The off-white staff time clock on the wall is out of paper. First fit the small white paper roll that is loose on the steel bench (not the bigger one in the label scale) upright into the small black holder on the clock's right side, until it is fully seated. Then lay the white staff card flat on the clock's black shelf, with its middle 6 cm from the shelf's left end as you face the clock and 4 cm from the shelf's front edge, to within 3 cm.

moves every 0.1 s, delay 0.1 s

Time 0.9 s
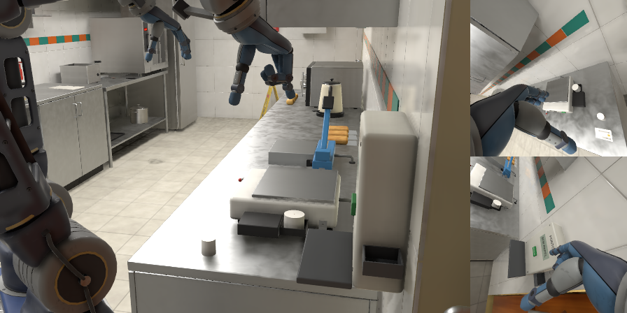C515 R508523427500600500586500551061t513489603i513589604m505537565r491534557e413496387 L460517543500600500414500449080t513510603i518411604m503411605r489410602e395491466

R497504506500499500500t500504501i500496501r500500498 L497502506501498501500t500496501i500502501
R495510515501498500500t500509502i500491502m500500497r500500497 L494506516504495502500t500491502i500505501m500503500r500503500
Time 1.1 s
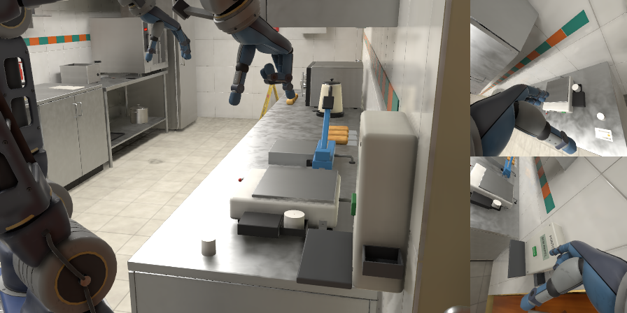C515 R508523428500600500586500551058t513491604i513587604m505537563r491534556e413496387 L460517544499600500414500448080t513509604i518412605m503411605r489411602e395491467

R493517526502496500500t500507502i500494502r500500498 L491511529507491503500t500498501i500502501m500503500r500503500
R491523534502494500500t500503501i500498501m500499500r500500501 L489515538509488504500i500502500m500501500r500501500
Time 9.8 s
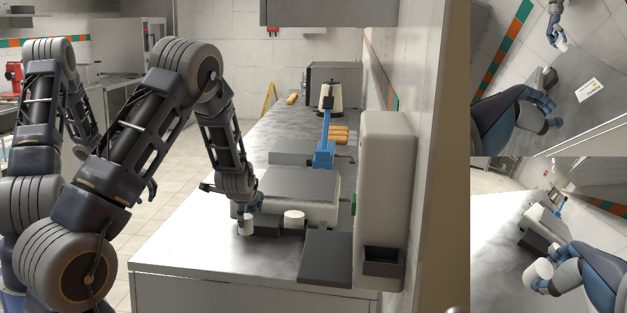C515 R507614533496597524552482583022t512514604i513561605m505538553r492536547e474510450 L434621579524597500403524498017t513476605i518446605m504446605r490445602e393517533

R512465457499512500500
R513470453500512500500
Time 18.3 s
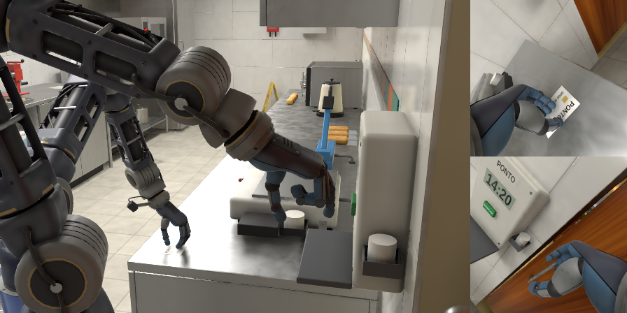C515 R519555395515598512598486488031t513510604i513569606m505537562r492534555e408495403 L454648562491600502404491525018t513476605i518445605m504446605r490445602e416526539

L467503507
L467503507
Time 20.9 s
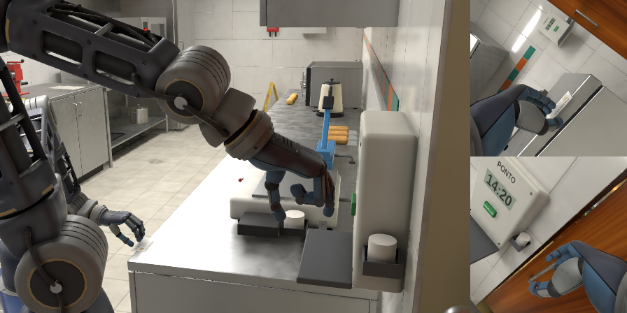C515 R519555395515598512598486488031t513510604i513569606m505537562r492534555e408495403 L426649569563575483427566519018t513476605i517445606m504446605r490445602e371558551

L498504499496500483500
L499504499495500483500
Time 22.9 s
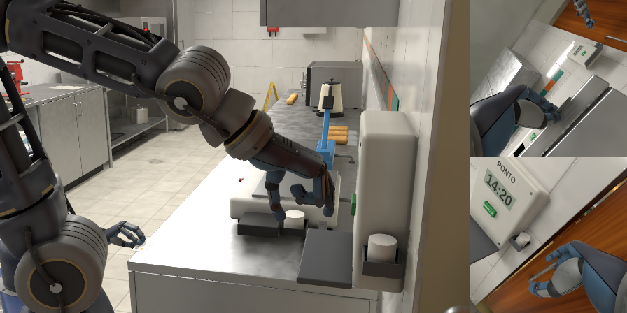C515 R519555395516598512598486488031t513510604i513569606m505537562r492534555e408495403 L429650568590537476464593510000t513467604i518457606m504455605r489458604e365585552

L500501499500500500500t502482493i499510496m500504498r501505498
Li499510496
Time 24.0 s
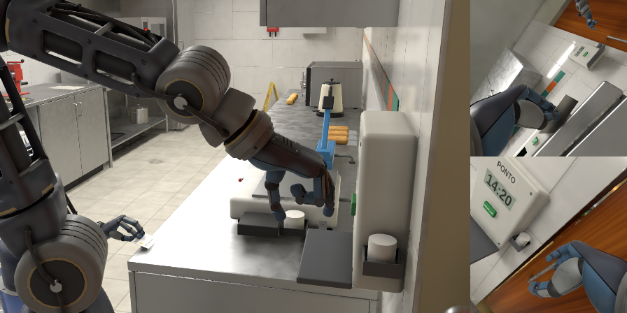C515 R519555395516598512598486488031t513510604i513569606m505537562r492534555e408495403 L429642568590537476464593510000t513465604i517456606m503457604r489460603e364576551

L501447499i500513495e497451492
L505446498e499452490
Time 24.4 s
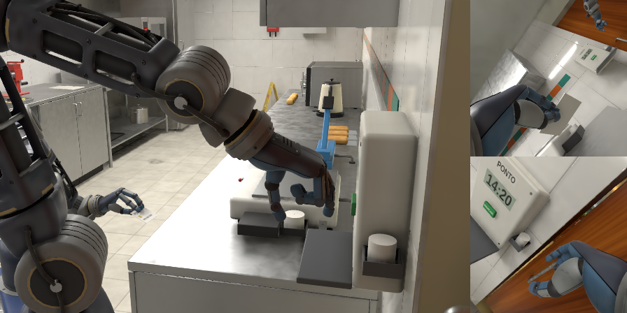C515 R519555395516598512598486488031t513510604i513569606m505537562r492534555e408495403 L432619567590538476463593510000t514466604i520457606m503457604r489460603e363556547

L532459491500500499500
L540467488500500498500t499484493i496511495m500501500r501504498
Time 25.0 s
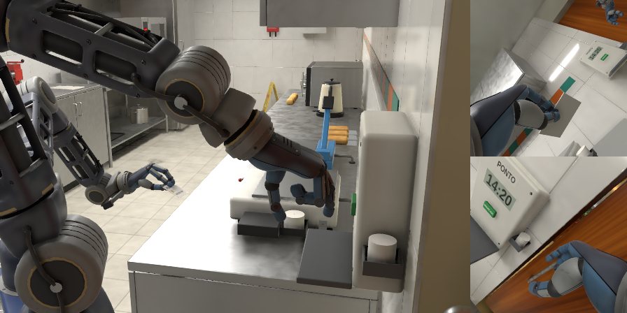C515 R519555395515598512598486488031t513510604i513569606m505537562r492534555e408495403 L459603559590536476465593509000t513465604i517456606m503457604r489461602e376543547

L551493485500500499500
L551493484
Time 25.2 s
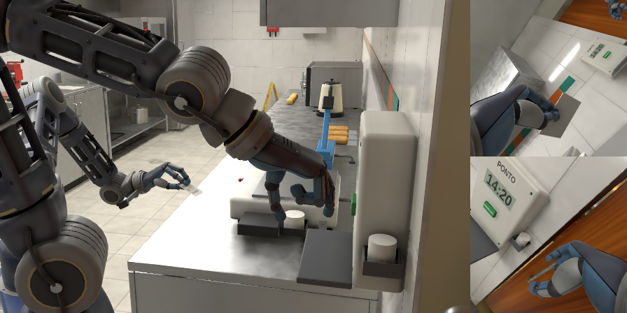C515 R519555395516598512598486488031t513510604i513569606m505537562r492534555e408495403 L470602556590535476466594509000t513465604i517456606m503457604r489461602e381544549

L550493481
L548492478500499499500
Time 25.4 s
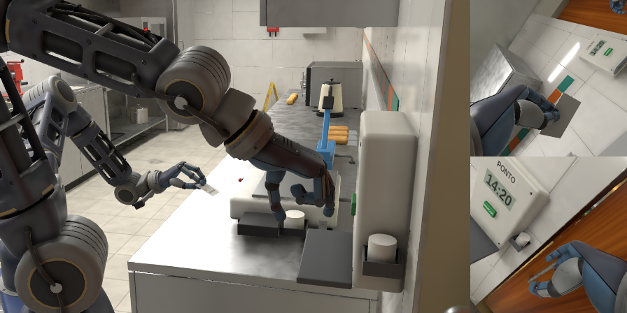C515 R519555395516598512598486488031t513510604i513569606m505537562r492534555e408495403 L479601554590535476466594509000t513465604i517456606m503457604r489461602e384544549

L546491474
L544491470500500499500
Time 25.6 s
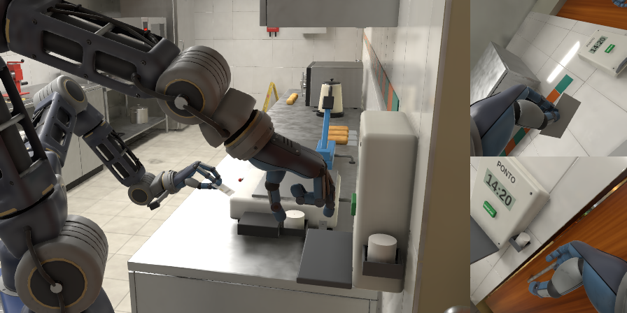C515 R519555395516598512598486488031t513510604i513569606m505537562r492534555e408495403 L491599547591534476467594509000t513465604i517456606m503457604r489461602e393544551

L540491465
L536491461500500499500
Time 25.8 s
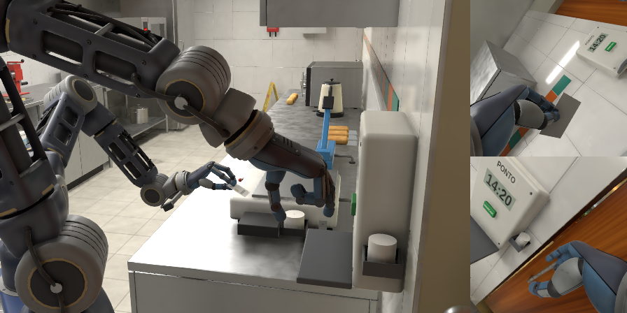C515 R519555395516598512598486488031t513510604i513569606m505537562r492534555e408495403 L498598542591534476467594509000t513465604i517456606m503457604r489461602e397544551

L531491457e522502501
L526491453500500499500
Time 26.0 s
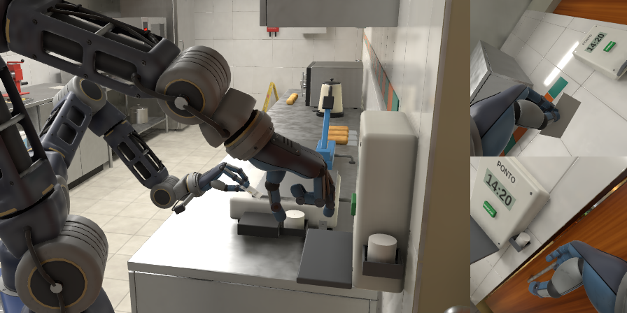C515 R519555395515598512598486488031t513510604i513569606m505537562r492534555e408495403 L507596531591533476468594508000t513465604i517456606m503457604r489461602e404544551

L519491450500500499500
L514491448
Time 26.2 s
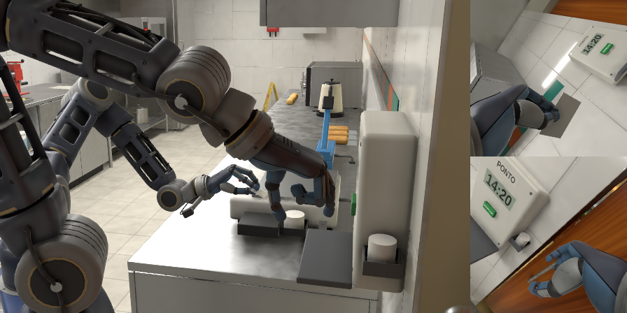C515 R519555395515598512598486488031t513510604i513569606m505537562r492534555e408494403 L512594520591533476469595508000t513465604i517456606m503457604r489461602e409544551

L509491447500500499500t499485494i499513495r501504498
L505492446
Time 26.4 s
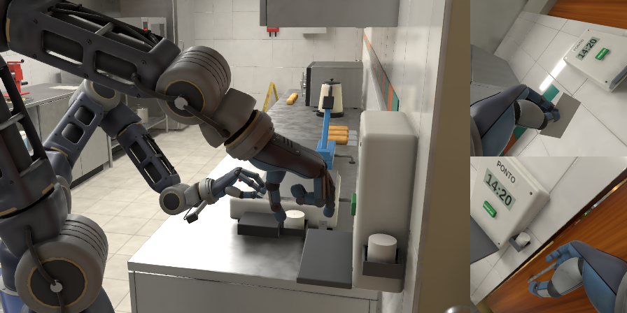C515 R519555395515598512598486488031t513510604i513569606m505537562r492534555e408494403 L514593512591532476469595508000t513465604i517456606m503457604r489461602e412544550

L502492446500500499500
L501492445
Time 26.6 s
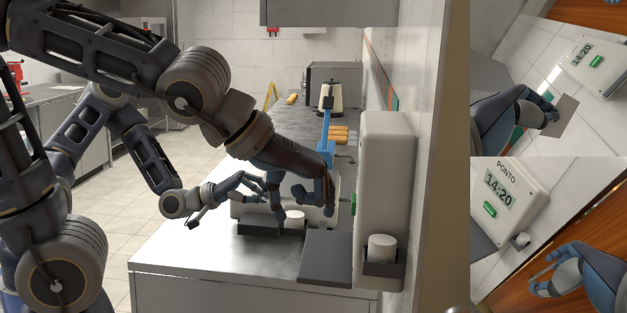C515 R519555395515598512598486488031t513510604i513569606m505537562r492534555e408494403 L515591498592531476470595508000t513465604i516456606m503457604r489461602e420544549

L500492445499500499500
L502493445
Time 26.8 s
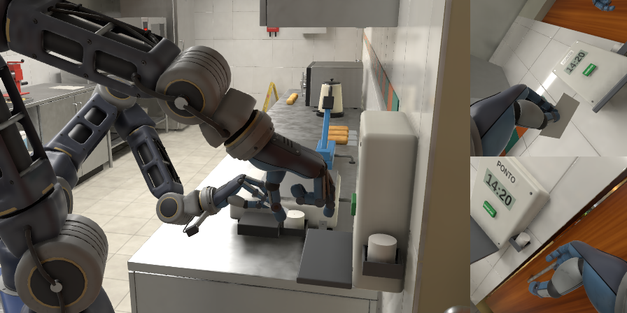C515 R519555395515598512598486488031t513510604i513569606m505537562r492534555e408494403 L515589486592531476470595508000t513465604i516456606m503457604r489462602e427545547

L507495447500500499500
L513498450
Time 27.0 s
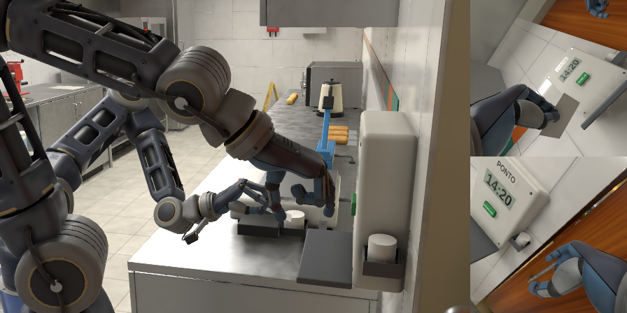C515 R519555395515598512598486488031t513510604i513569606m505537562r492534555e408494403 L516588475592530476471595507000t513465604i516456606m503457604r489462602e436547544

L520502461500500499500
L524505474
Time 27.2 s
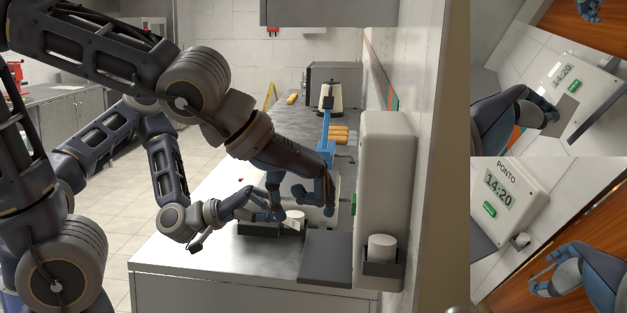C515 R519555395515598512598486488031t513510604i513569606m505537562r492534555e408494403 L520589466592530476471595507000t513465604i516457606m503457604r489462602e446550540

L522506486
L516505493
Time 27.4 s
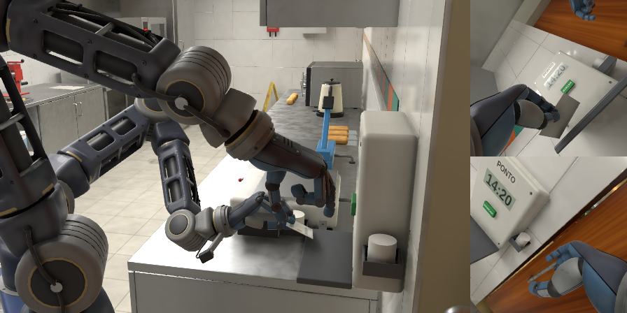C515 R519555395515598512598486488031t513510604i513569606m505537562r492534555e408494403 L526590463592530476471596507000t513465604i516457606m503457604r489462602e451552538

L507502497t498485493
L501500499
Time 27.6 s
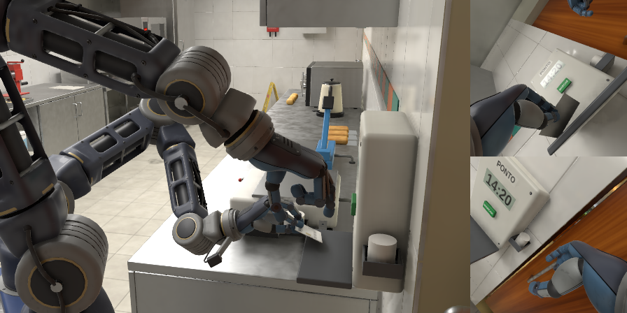C515 R519555395515598512598486488031t513510604i513569606m505537562r492534555e408494403 L528591462592530476471596507000t513465604i516457606m503457604r489462602e452553537

hold
hold
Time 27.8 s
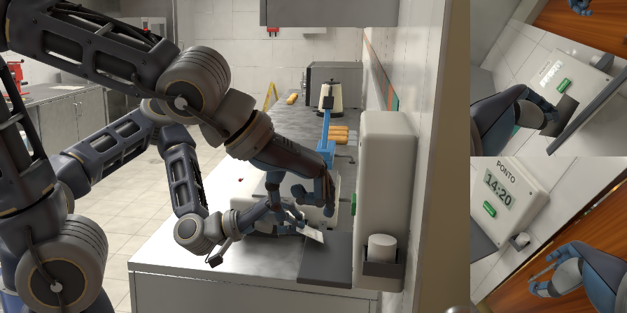C515 R519555395515598512598486488031t513510604i513569606m505537562r492534555e408494403 L528591462592530476471596507000t513466604i516457606m503457604r489462602e452553537

hold
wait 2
L498499500
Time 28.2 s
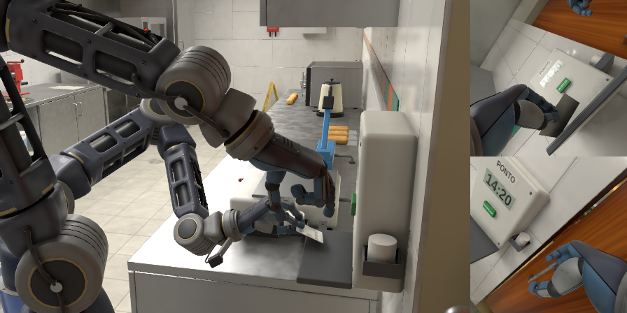C515 R519555395515598512598486488031t513510604i513569606m505537562r492534555e408494403 L528591462592530476471596507000t513466604i516457606m503457604r489462602e452553537

hold
hold
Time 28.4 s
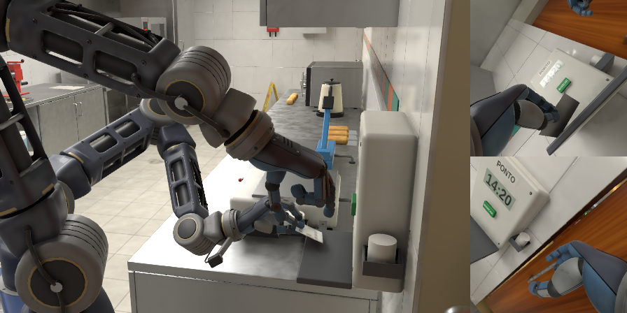C515 R519555395515598512598486488031t513510604i513569606m505537562r492534555e408494403 L527591462592530476471596507000t513466604i516457606m503457604r489462602e452553537

hold
L500505499
L501510499
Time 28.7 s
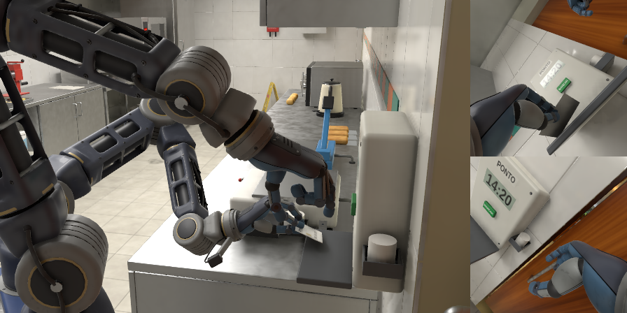C515 R519555395515598512598486488031t513510604i513569606m505537562r492534555e408494403 L527591462592530476471596507000t513466604i516457606m503457604r489462602e452553537

L501511499
L500509499
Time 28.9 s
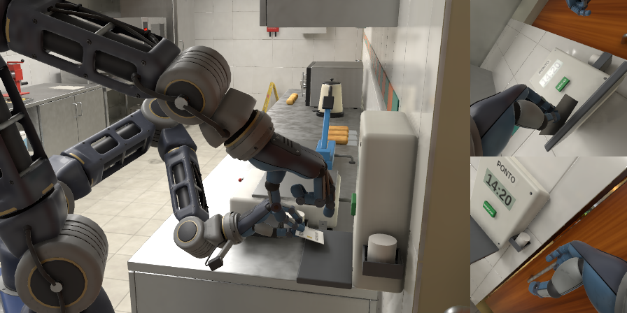C515 R519555395515598512598486488031t513510604i513569606m505537562r492534555e408494403 L528594462592530476471596507000t512466604i516457606m503457604r489461602e454556537

L499508499
L499508500t498488496i501509497r501502499
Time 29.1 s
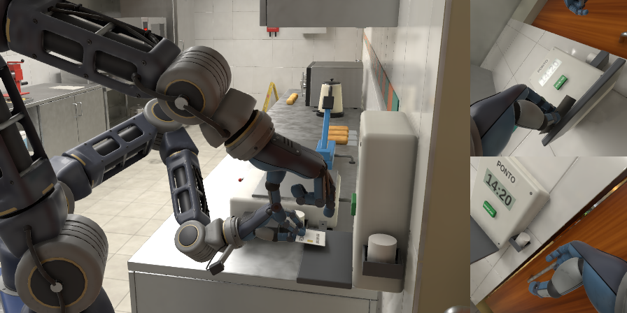C515 R519555395515598512598486488031t513510604i513569606m505537562r492534555e408494403 L528596462592529476472596507000t512467604i516458605m503457604r489461602e455558537

L499505500t499495499i500502500r500501500
L499503499t501500500i499498501m500499500r500500499
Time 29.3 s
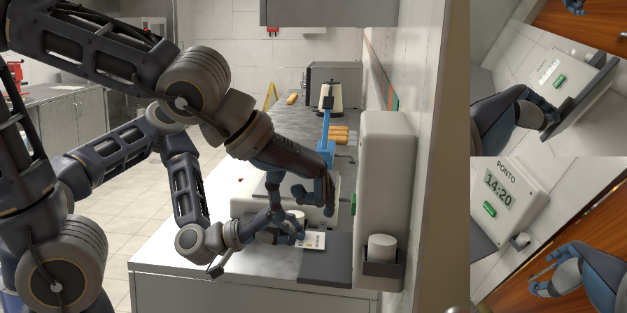C515 R519555395515598512598486488031t513510604i513569606m505537562r492534555e408494403 L528597462593529476472596508000t512468605i516458605m503457604r489459603e455559537

L499503499500500500500t501502499i499496501m500497500r500498500
L500504499t500504499i499495500m500495500r500496500
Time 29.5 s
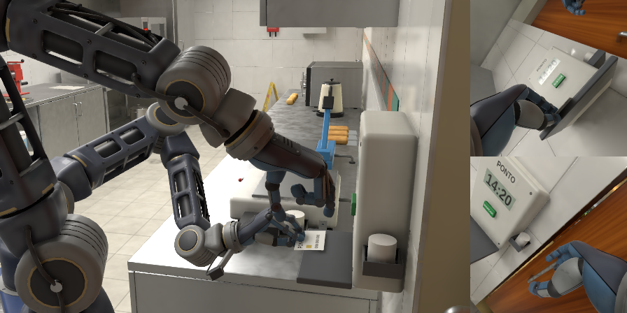C515 R519555395515598512598486488031t513510604i513569606m505537562r492534555e408494403 L528598462593529476472596508000t512469605i516457606m503457605r489459603e455559537

L503503499t500512499i500484500m500486501r501483499
L505502498t500513499i501483499m500486500r501482498
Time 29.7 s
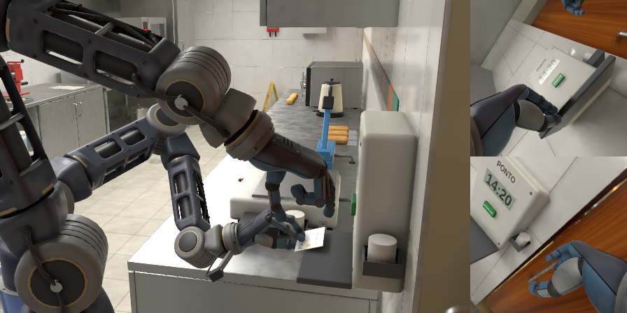C515 R519555395515598512598486488031t513510604i513569606m505537562r492534555e408494403 L528599462593529476472596508006t512472604i515453606m503453604r489455603e455560537

L507501498t500508500i501484498m500488500r501488499
L506501498t500501500i502497499m500497500r500497500
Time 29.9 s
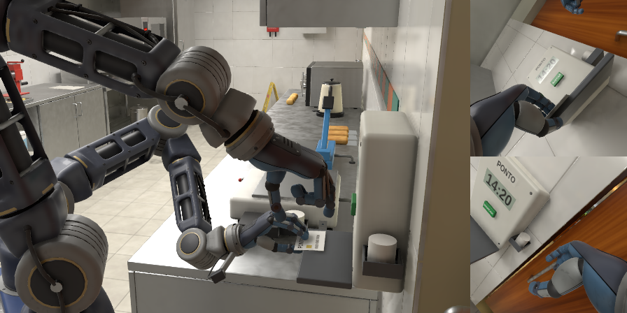C515 R519555395515598512598486488031t513510604i513569606m505537562r492534555e408494403 L529599462593529476472596508026t512480604i516441606m503443605r489442602e456561537

L503503498t500497500i502503500m500501500
L500505499t500497501i501505501r500502500
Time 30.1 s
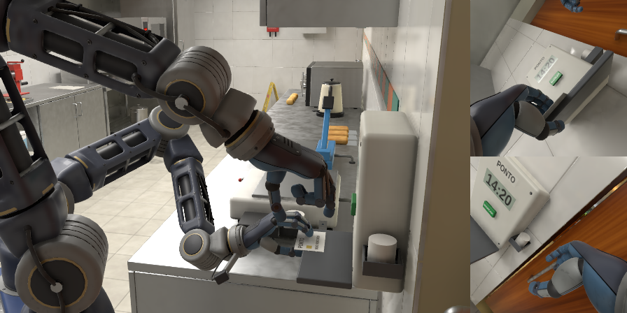C515 R519555395515598512598486488031t513510604i513569606m505537562r492534555e408494403 L531600461593529476472596507029t512481604i517438605m503440605r489441602e457562536

L499504499m500502500
L500502499
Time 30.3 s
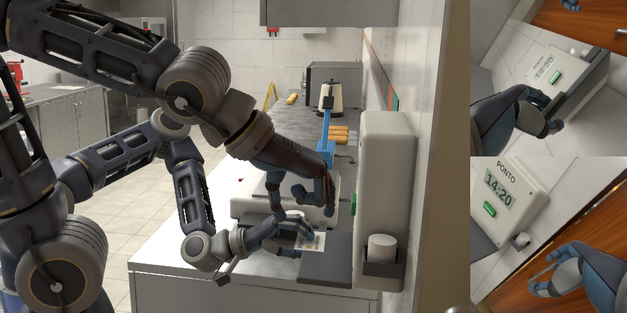C515 R519555395515598512598486488031t513510604i513569606m505537562r492534555e408494403 L531601461593529476472596508025t512479604i518441605m503441605r489442602e458562536

L502501499i500502500
L505501498
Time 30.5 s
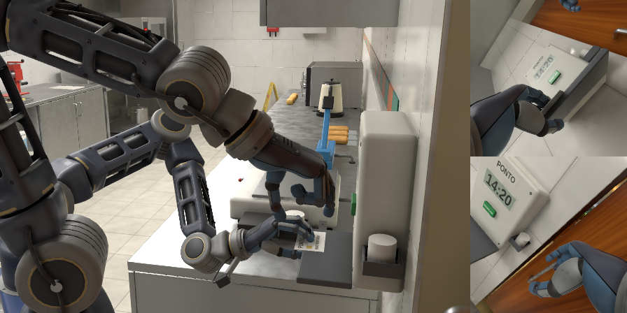C515 R519555395515598512598486488031t513510604i513569606m505537562r492534555e408494403 L531601461593529476472596508025t512479605i517441606m503441605r489442602e458563536

L508501497i500503499m500503500
L510500497i500504499
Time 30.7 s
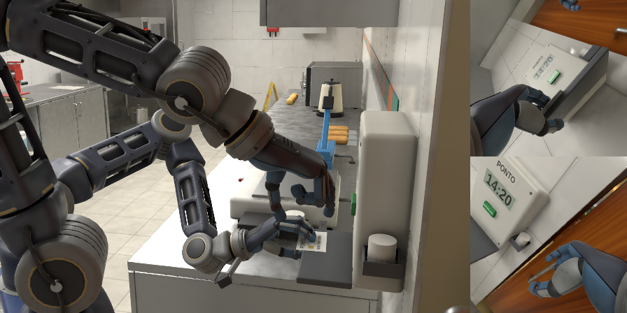C515 R519555395515598512598486488031t513510604i513569606m505537562r492534555e408494403 L533601461593529476472596508025t512478605i517441606m503441605r489442602e459563535

L511500497e504505497
L511500497m500503499
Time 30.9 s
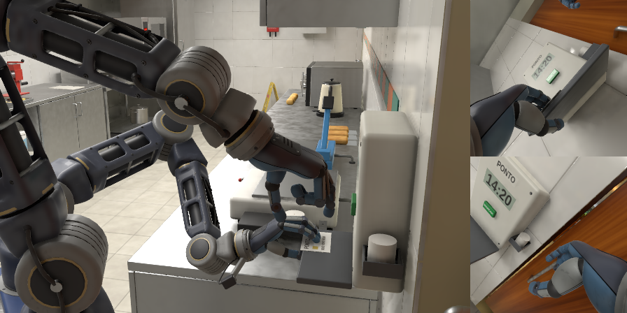C515 R519555395515598512598486488031t513510604i513569606m505537562r492534555e408495403 L535601460593529476472596507024t512478605i517442605m503442606r489442602e459563535

L509500497i500504499m501503499r500501500
L507500497m501504499
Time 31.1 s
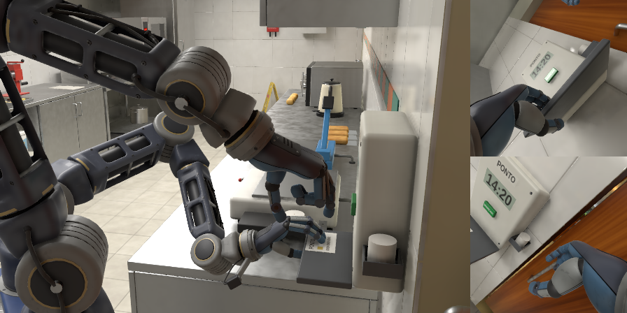C515 R519555395515598512598486488031t513510604i513569606m505537562r492534555e408495403 L537601460593529476472596507024t512478605i518442605m503442605r489442602e460564534

hold
Lm500503500
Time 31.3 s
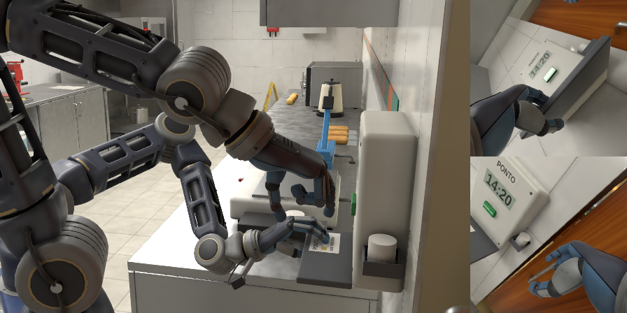C515 R519555395515598512598486488031t513510604i513569606m505537562r492534555e408495403 L539601459593529476472596507023t512478605i518443605m504443605r489443602e461564534

hold
hold
L500498499i500503500
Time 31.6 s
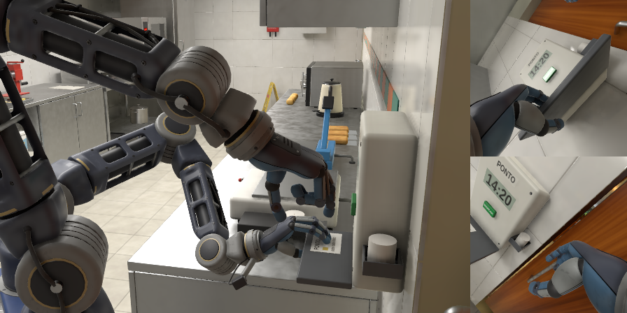C515 R519555395515598512598486488031t513510604i513569606m505537562r492534555e408495403 L539601459593529476472596507023t512478605i518443605m504443606r489443602e461564534

L499494499
L499494500i500503500
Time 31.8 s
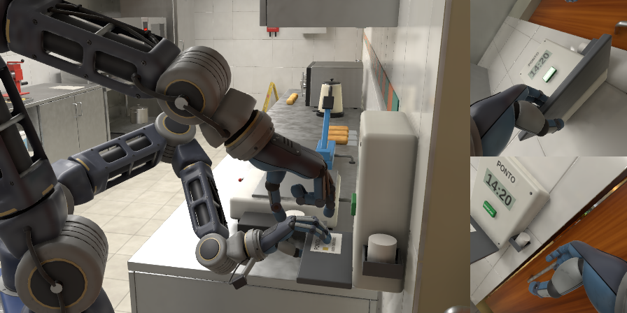C515 R519555395515598512598486488031t513510604i513569606m505537562r492534555e408495403 L539600459593529476472596507021t512478605i518444605m504444605r489443602e461563533

L497495500i500501500
L492497501i500498500m500498500
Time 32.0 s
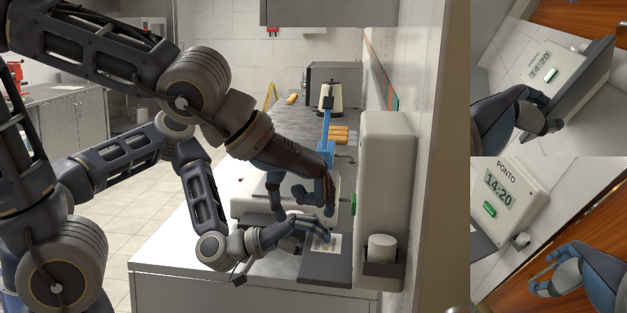C515 R519555395515598512598486488031t513510604i513569606m505537562r492534555e408495403 L538599459592529476472596507020t512478605i518446605m504445605r489443602e460562534

L486497503
L478496505i500498500
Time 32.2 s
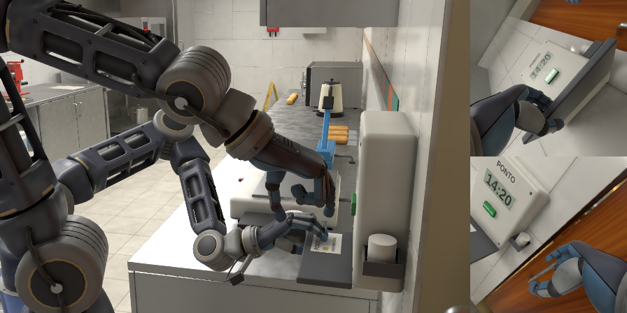C515 R519555395515598512598486488031t513510604i513569606m505537562r492534555e408495403 L536599460593529476472596507022t512478605i518444605m504444605r489443602e459562535

L471492506
L468483507
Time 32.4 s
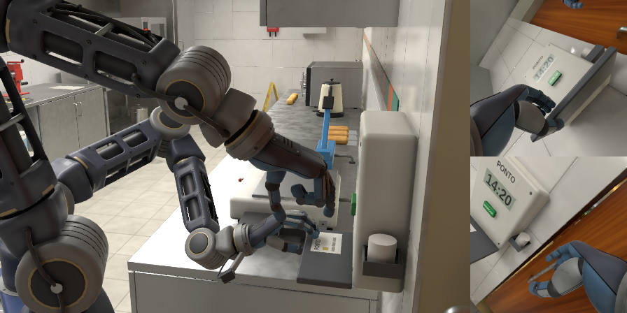C515 R519555395515598512598486488031t513510604i513569606m505537562r492534555e408495403 L532598461592529476472596508022t512478605i518443605m504443605r489443602e457561536

L470475507
L477473505
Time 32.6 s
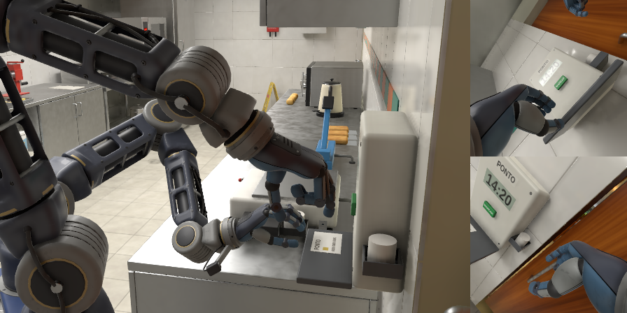C515 R519555395515598512598486488031t513510604i513569606m505537562r492534555e408495403 L525594463592529476472596508023t512479605i518443605m504443605r489443602e453557538

L485474503
L492480501
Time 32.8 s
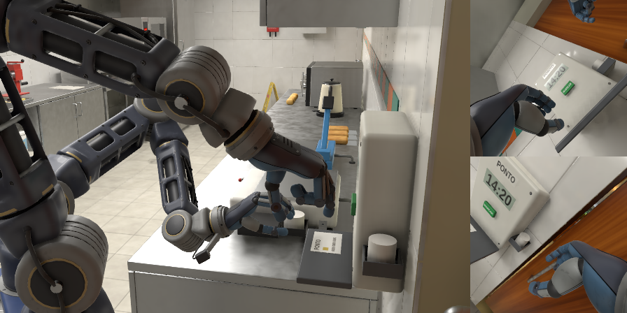C515 R519555395515598512598486488031t513510604i513569606m505537562r492534555e408495403 L520587464592529476471596508023t512479605i518443605m504443605r489443602e447549539

L495486500
L497492500
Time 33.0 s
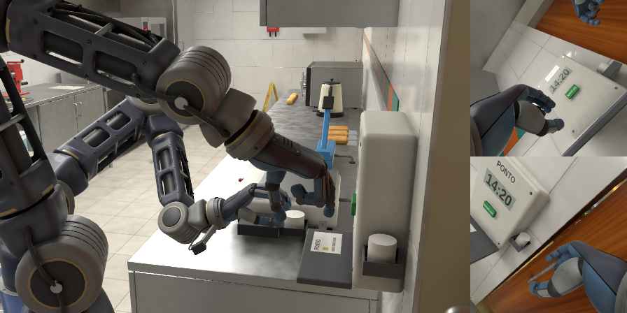C515 R519555395515598512598486488031t513510604i513569606m505537562r492534555e408495403 L520584464592529476471596507023t512479605i518443605m504443605r489443602e445546539

hold
hold
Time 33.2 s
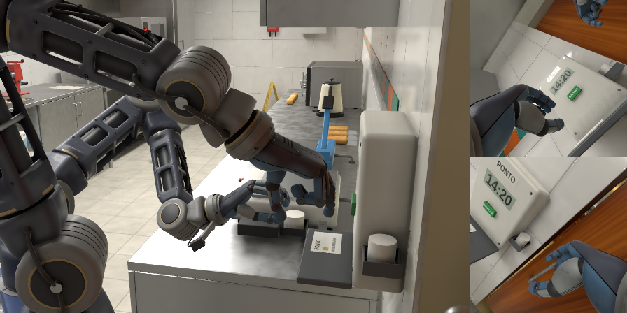C515 R519555395515598512598486488031t513510604i513569606m505537562r492534555e408495403 L519583464592529476472596507023t512479605i518443605m504443605r489443602e444545539

hold
hold
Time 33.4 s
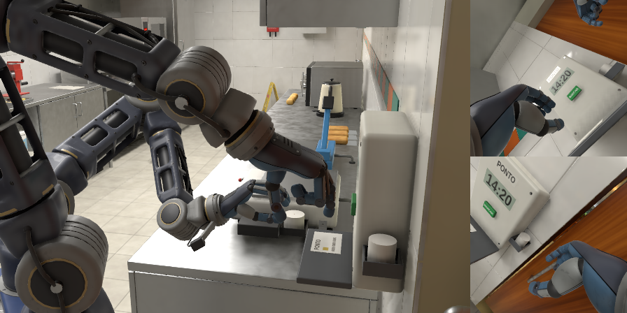C515 R519555395515598512598486488031t513510604i513569606m505537562r492534555e408495403 L519584464592529476472596507023t512479605i518443605m504443605r489443602e444545539

hold
hold
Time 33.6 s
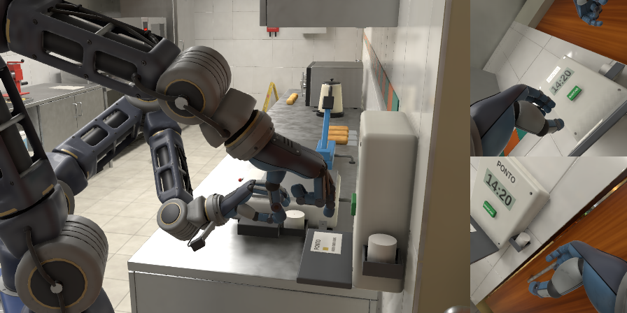C515 R519555395515598512598486488031t513510604i513569606m505537562r492534555e408495403 L519584464593529476472596507023t512479605i518443605m504443605r489443602e444545539

hold
hold
